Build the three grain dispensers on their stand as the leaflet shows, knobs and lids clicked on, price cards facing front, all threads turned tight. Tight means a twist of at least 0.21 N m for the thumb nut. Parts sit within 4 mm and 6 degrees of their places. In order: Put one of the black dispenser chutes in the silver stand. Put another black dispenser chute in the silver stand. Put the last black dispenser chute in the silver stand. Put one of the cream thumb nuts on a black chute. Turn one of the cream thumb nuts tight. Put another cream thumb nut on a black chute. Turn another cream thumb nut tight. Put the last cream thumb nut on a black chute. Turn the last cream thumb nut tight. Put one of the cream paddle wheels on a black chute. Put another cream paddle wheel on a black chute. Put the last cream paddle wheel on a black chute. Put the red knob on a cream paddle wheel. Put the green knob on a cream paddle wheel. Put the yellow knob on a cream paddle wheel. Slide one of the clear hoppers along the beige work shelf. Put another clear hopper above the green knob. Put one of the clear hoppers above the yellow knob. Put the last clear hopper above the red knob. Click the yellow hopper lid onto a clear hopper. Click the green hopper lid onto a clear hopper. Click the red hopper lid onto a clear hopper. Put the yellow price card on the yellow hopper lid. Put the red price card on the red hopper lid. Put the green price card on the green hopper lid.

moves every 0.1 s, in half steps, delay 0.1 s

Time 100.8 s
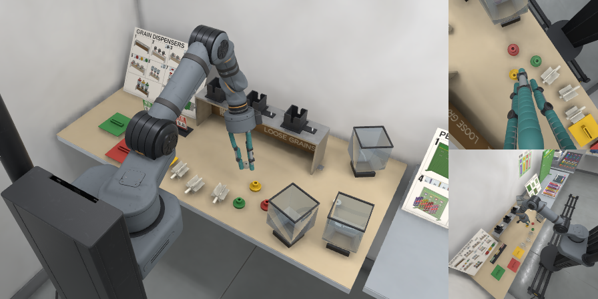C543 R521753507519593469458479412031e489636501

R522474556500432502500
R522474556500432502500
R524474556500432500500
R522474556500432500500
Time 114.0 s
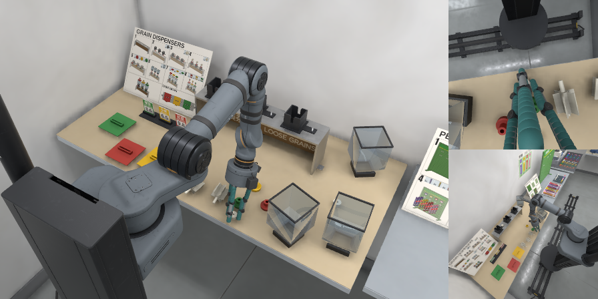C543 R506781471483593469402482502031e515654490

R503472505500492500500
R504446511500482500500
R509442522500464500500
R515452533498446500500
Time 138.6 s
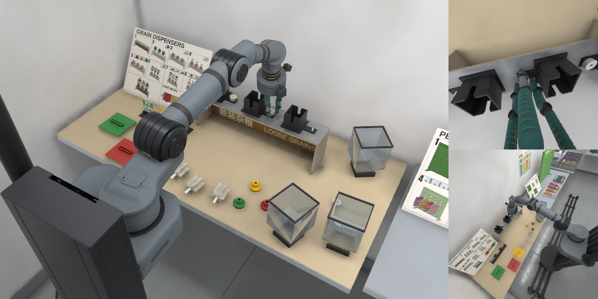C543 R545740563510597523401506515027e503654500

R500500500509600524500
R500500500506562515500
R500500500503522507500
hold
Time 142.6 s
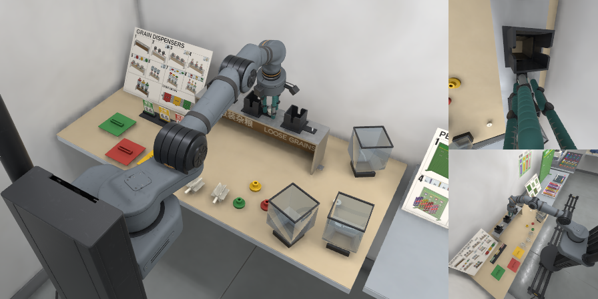C543 R545740563510597523471481594033e509656496

hold
R500500500502508502500
R500500502504546511500
R500500502507588519500e498504502
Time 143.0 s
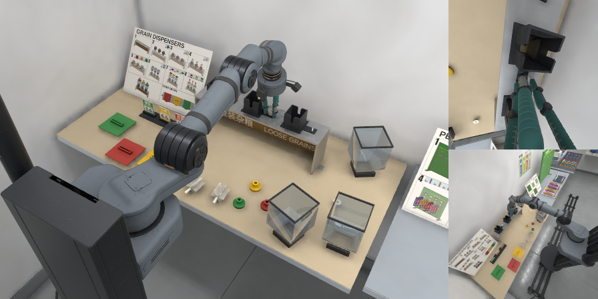C543 R545741562509597523464481591028e509656496

R500500502509606524500
R502500502510608526500
R502500502512610526500
R502500502510610526500
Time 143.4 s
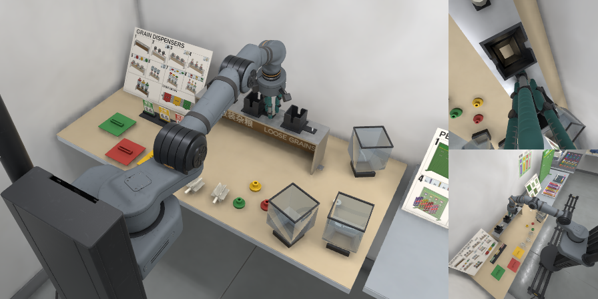C543 R545741562509597523537476590027e509656496

R502498502510608526500
R502498502511608524500
R502500500511608524500
R502500500512608526500
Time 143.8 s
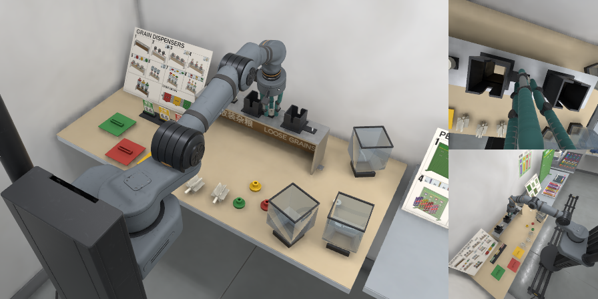C543 R545741563510597523594483530027e508655497

R500500500512608526500
R500502500510608526500e500498502
R500502500510610526500
R500502502510608526500
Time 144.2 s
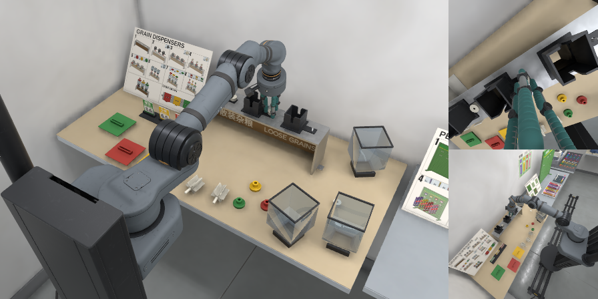C543 R545741562510597523587503451028e507653498

R500502502510608526500
R500500502510608526500
R500500500510608526500
R500500500512608526500
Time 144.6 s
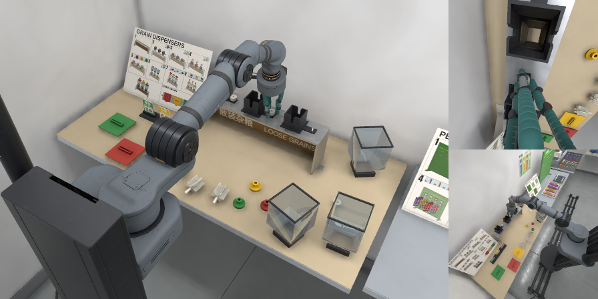C543 R545741563510597523521520404028e506653499

R500500500511608524500
R500498500511608524500
R500498502510608526500
R500500502510608526500
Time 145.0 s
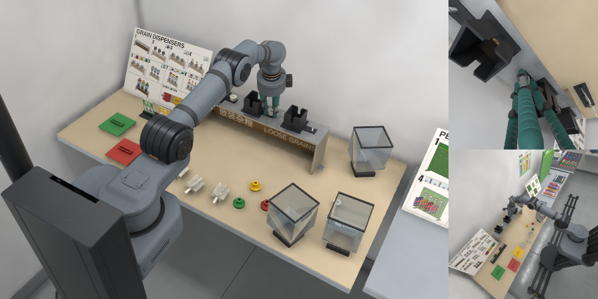C543 R545741562510597523441525423027e505652500

R500500502510608526500e496504501
R500500502511608524500
R500500502510608526500
R500500502510608526500
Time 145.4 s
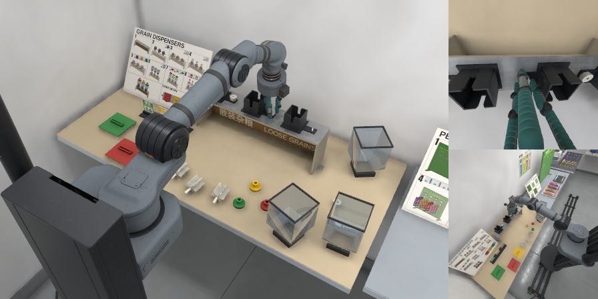C543 R545741562510597523401511494027e503654500

R500498502510608526500
R500498502511600524500
R500498502506562515500
R500498502501522504500
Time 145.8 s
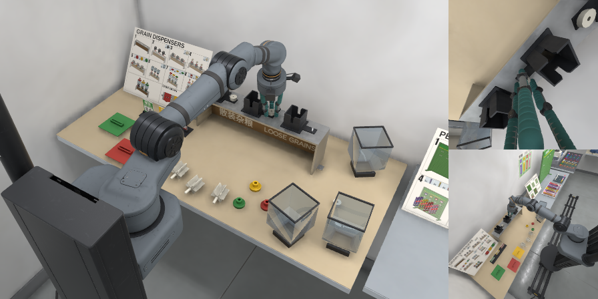C543 R545741562510597523426491567028e502656501

hold
hold
R500496502502498500506
R500496502500492498500
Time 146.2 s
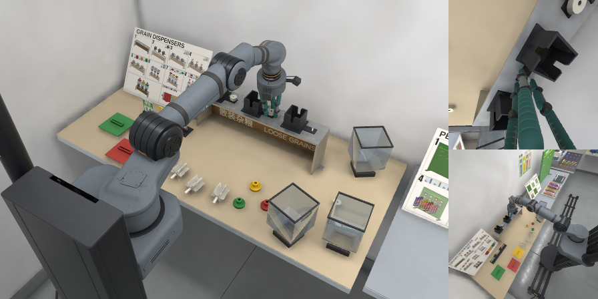C543 R545741562510597522434490574028e502657501

R500498500496454489500
R500502498493414481500
R502502498491396476500
R500500500490392474500
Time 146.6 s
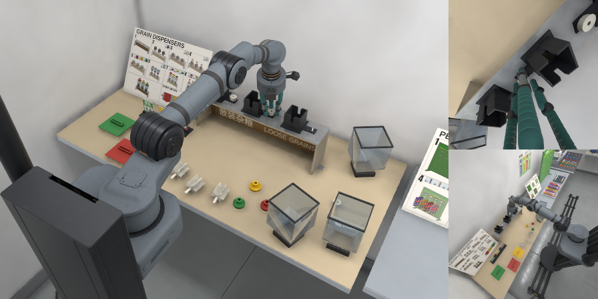C543 R545741563510597523412497548034e502655501

R500498500490390474500
R498500500490392474500
R500500500492392474500
R500500500491392476500
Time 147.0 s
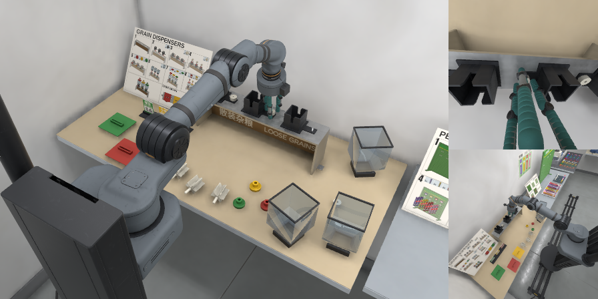C543 R545741563510597523407518467034e504653500

R502500498489392476500
R500500500490392474500
R500500500492392474500
R500500500491392476500
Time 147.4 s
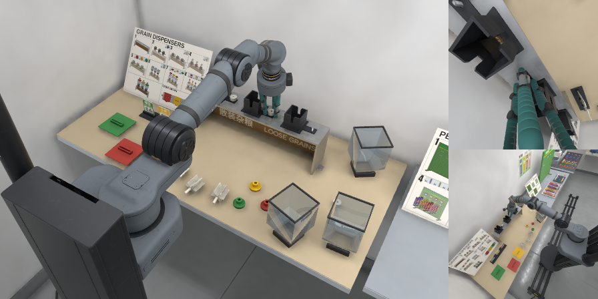C543 R545741563510597523475525406034e506652499

R500500498489392476500
R500500500490392474500
R500500502490392474500
R500500500490392474500
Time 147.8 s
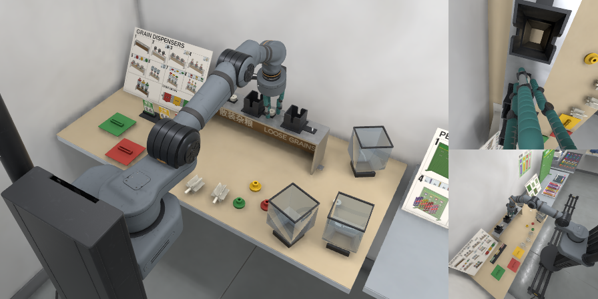C543 R545741563510597524547516413034e507652498

R500500498489392476500
R500500500489390476500
R500500500489392476500
R500500500492392474500
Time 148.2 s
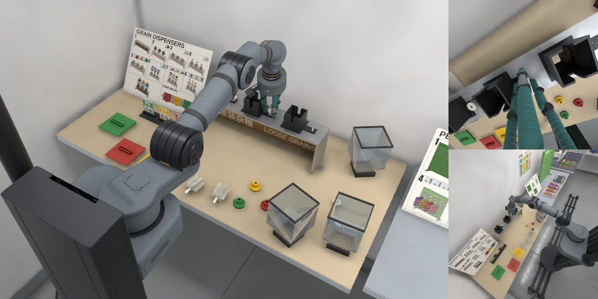C543 R545740563510597523597496476034e508654497

R500500500492392474500
R500500500490392474500
R500502500490392474500
R500502500489392476500
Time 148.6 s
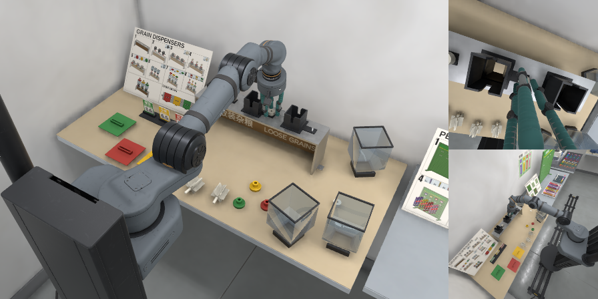C543 R545740563510597524581478555034e508655496

R500500500490392474500
R500498500490392474500
R500500500490392474500
R500500500491398476492
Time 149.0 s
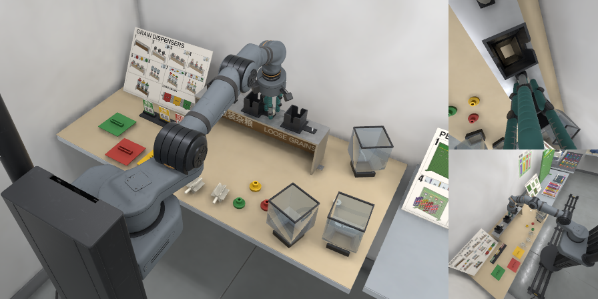C543 R545741563510597523510476596034e509656496

R500500500494438485500
hold
R500500500500498500500
R500500500500508502500
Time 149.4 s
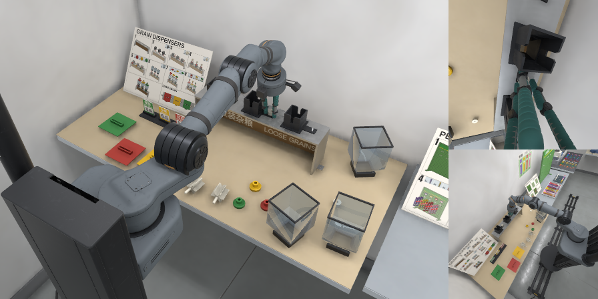C543 R545741563510597523461482590028e509656496

R500500500504548511500
R500500500509590522500
R500500500510608526500e502504498
R500500502510612526500
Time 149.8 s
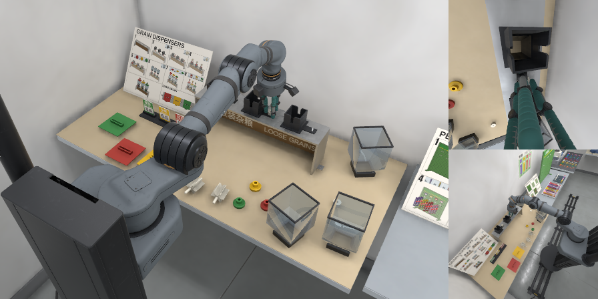C543 R545741562510597523496477597028e509656496

R500500502510612528500
R500500502512612528500
R502498502512614526500
R502498502512614526490
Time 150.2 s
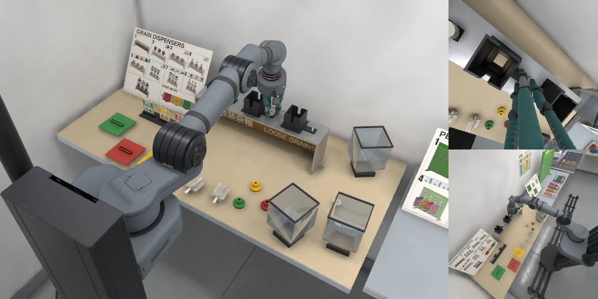C543 R545741562509597523574478564028e509656496

R502498502510612526490
R502498500510612526472
R500500500512614526500
R500500500512614528500
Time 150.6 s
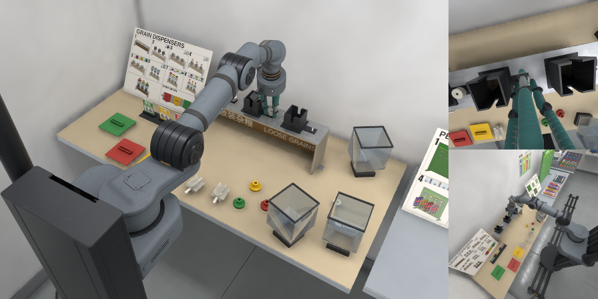C543 R545741563510597523596496474027e508654498

R500500502512612528500
R500500502512616528500
R500498502514618528500
R501498504514620528500
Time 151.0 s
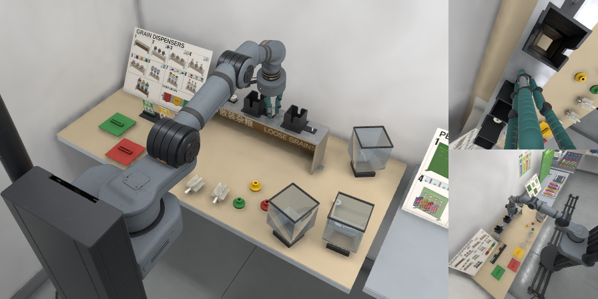C543 R545741562510597522554513417026e507654499

R502498500512618526500e500494498
R500498500513614524500
R502498502512614526500
R502498500512616528500
